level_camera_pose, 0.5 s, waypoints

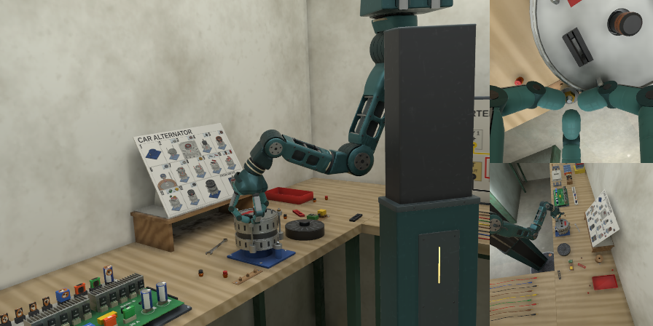R -4 420 1348, 0 100 0, 98 0 -19, 14, tips 0 -16 137, 14 8 135, -12 7 136. Base. Camera 552, -1 18 98, 100 6 0
R499605587500600500598500481014t500500500i500500500m500500500 B500500500

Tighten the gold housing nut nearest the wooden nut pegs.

R499606587500600500598500481006t500500499i495497501m507496500
